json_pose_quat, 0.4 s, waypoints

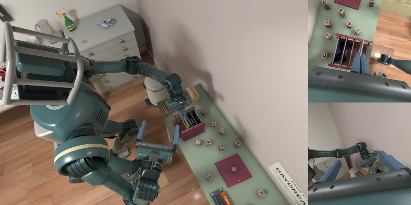R 340 -211 369, 51 86 -7, 86 -51 3, 110. L 475 -104 131, 5 -46 -89, -100 -9 -1, 1. Base. Camera 311 -484 988, 6 52 -85, 94 -32 -13
{"right": {"position": [0.340, -0.211, 0.369], "rotation": [0.328, -0.631, -0.371, -0.598], "gripper": 0.110}, "left": {"position": [0.475, -0.104, 0.131], "rotation": [0.158, 0.715, -0.658, 0.179], "gripper": 0.001}, "base": [0.000, 0.000, 0.000]}

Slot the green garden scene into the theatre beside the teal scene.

{"right": {"position": [0.340, -0.212, 0.369]}, "left": {"position": [0.474, -0.103, 0.094], "rotation": [0.156, 0.715, -0.658, 0.177], "gripper": 0.000}}
